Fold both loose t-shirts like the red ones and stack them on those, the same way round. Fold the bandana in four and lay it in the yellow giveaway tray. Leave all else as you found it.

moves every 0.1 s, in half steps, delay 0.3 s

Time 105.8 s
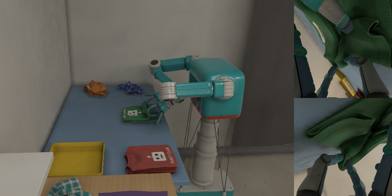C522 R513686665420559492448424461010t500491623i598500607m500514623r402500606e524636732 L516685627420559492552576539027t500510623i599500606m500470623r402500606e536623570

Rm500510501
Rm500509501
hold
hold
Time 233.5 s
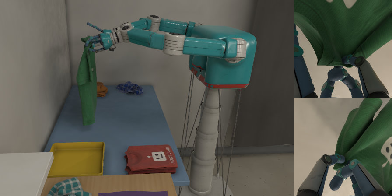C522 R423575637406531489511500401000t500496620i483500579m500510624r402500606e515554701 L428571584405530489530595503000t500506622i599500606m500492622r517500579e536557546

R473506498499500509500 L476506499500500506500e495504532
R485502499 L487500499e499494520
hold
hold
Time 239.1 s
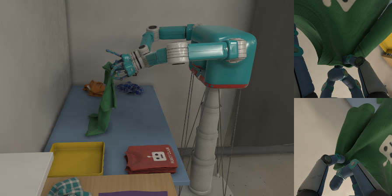C522 R457615641411544490512500401000t500496620i483500579m500510624r402500606e517572715 L465612589411544490544590505000t500506622i599500606m500492622r517500579e540565533

R558552505501500491500 L559556507501500491500
R556552506501500491500 L557556508501500491500
R556554506501500491500 L557556508501500491500e500518504
R554554507502500493500 L558556505501500491500e494506517
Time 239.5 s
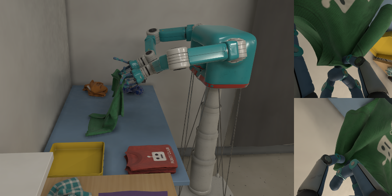C522 R469626642414549490512500401000t500496620i483500579m500510624r402500606e518578717 L477625591414550490550587505000t500506622i599500606m500493622r517500579e541571531

R554556507502500493500 L556554506502500493500e490494523
R552554506502500493500 L554554507502500493500e488496530
R552554506502500493500 L553554505500498494500e487500537
R549554505500500494500 L552554506500500494500e487504539
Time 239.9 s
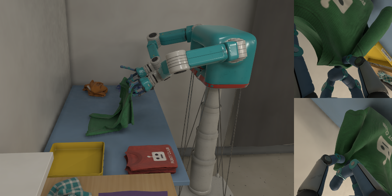C522 R481639644417554490512500401000t500496620i483500579m500510624r402500606e520586717 L489638592417555491555583506000t500506622i599500606m500493622r517500579e540573534

R548556507500500494500 L552556508502500493500e489508539
R543552507502500493500 L548552507502500495500e491512542
R543552505502500493500 L547552505500500496500e493516542
R540554504 L545552504500500494500e494518541
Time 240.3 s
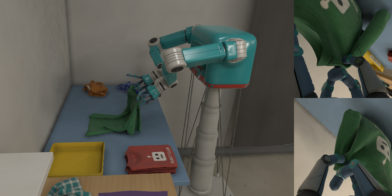C522 R492651645420559490512500401000t500496620i483500579m500510624r402500606e523594716 L501651593420559491559580506000t500506622i599500606m500493622r517500579e537574542

R538552504500500496500 L545550504500500494500e496520540
R538550504500500496500 L543548505500500496500e499526537
R536548505500500496500 L541546506e501528540
R536544503 L541544506501500497500e503528540
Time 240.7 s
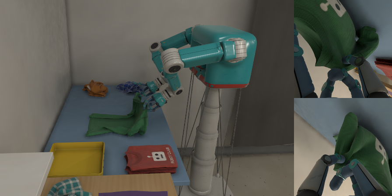C522 R500664646422562491512500401000t500496620i483500579m500510624r402500606e526602715 L510663594422563491562578507000t500506622i599500606m500493622r517500579e536578551

R534542506501500497500 L541540506e506530536
R534538504 L539538506e507532534
R536536503 L536536505e509532533
R532532505 L534532504e510530531
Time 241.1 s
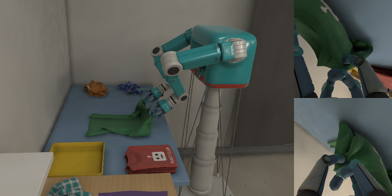C522 R508674647424564491512500401000t500496620i483500579m500510624r402500606e530609714 L519673595424564491564577507000t500506622i599500606m500493622r517500579e537584559

R531530503 L534530504e510528526
R529528504 L532526505e511528524
R527524504 L529524504e512528519
R527520502 L527522502e511526517
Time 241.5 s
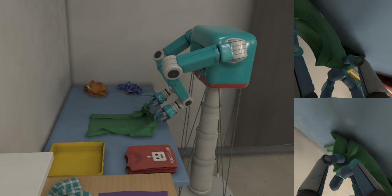C522 R515682647424564491512500401000t500496620i483500579m500510624r402500606e534614713 L526681596424564491564577507000t500506622i599500606m500493622r517500579e539590566

R522516502 L525520503e510522515
R514510503 L513510501
hold
R502498499
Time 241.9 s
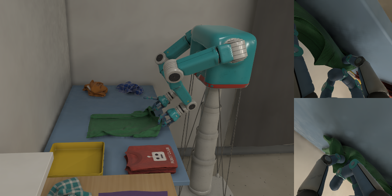C522 R520687648424564491512500401000t500496620i483500579m500510624r402500606e537618712 L532686597424564491564577507000t500506622i599500606m500493622r517500579e541596570

hold
hold
hold
hold
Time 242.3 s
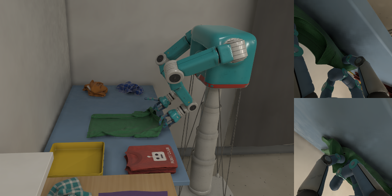C522 R521688648424564491512500401000t500496620i483500579m500510624r402500606e538619712 L532687597424564491564577507000t500506622i599500606m500493622r517500579e541596570

R499498498
hold
hold
hold
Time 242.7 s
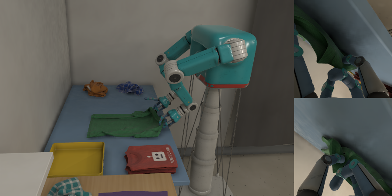C522 R521688648424564491512500401000t500496620i483500579m500510624r402500606e538619712 L532687597424564491564577507000t500506622i599500606m500493622r517500579e541596570

hold
hold
hold
hold
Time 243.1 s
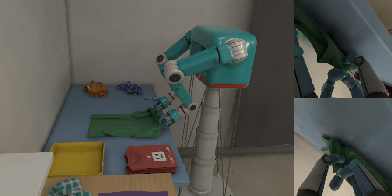C522 R520688648424564491512500401000t500496620i483500579m500510624r402500606e538619712 L532687597424564491564577507000t500506622i599500606m500493622r517500579e541596570

hold
hold
Lt500502499m500493500
hold
Lm500493500
